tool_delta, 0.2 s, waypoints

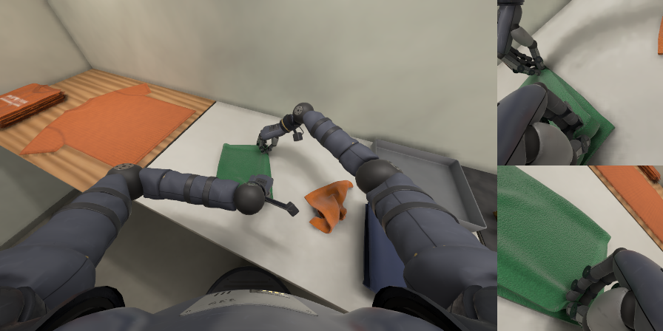R 77 536 511, -6 100 0, -99 -6 11, 0, tips 17 42 123, 24 56 126, 5 57 126, -13 50 122, -28 52 110. L 56 536 283, 2 100 6, -34 6 -94, 0, tips 15 -46 121, 17 -60 126, 3 -56 124, -13 -51 122, -28 -54 109. Base. Head 0 52. Camera 567, 0 78 62, 100 0 0

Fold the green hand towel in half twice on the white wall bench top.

R500498502t499510495i497494497m499496497r500506500l500504500 L500503502t502496498i503510496m501501499r500495500l500495500 B500500500
